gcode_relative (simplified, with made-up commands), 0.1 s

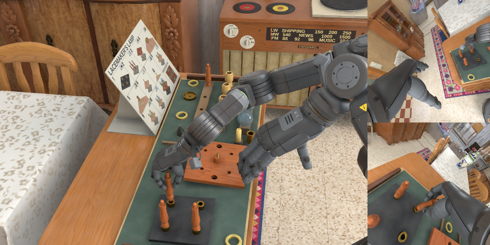R 601 -34 115, 1 -1 -100, 99 -13 2, 13, tips 15 32 124, 24 60 125, 6 60 125, -10 43 56, -22 42 51. L 380 247 432, 0 0 -100, -100 0 0, 96, tips 15 12 123, 21 -106 124, 4 -106 125, -13 -107 122, -28 -104 102. Base. Camera 545 818 994, 0 -79 -61, -100 4 -6

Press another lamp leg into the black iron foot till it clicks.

T1 G91 G1 X-0.1 Y-0.4 Z-0.3 A0.0 B0.0 C0.0 S0.0
T2 G91 G1 X0.0 Y-0.3 Z0.1
